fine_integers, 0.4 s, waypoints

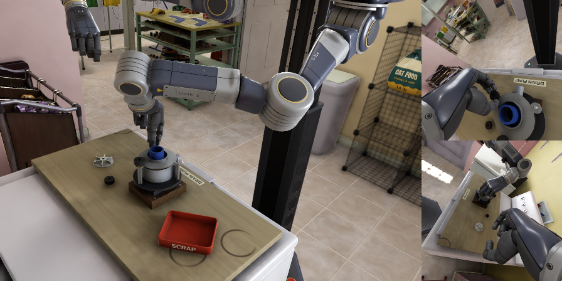R 481 -326 273, 0 0 -100, 22 98 0, 16, tips 17 25 107, 17 68 108, 6 43 74, -10 40 66, -22 39 60. L 478 -47 143, 0 1 -100, 73 68 0, 19, tips 14 -30 124, 24 -65 125, 6 -64 125, -10 -41 65, -22 -39 59. Base. Camera 913 550 567, -64 -59 -49, -71 70 7
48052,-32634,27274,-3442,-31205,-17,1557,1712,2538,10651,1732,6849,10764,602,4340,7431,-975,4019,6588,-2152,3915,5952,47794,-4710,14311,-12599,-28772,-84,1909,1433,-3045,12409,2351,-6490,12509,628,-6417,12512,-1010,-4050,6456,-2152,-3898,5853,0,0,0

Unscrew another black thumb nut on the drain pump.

47994,-32700,27275,-3443,-31210,6,1559,1714,2474,10656,1716,6837,10788,600,4323,7450,-1051,4020,6597,-2096,3888,5973,47653,-4784,14359,872,-31397,-81,345,1637,-3929,12181,2317,-6008,12414,622,-5907,12301,-1005,-4030,6047,-2047,-3973,5443,-20,-15,0
